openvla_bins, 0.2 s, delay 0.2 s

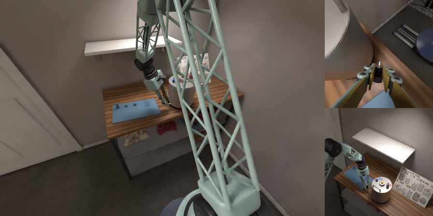R 33 -47 921, 42 67 61, -41 74 -53, 23. Camera 658, 0 -75 -66

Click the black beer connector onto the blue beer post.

146 120 92 130 135 84 22
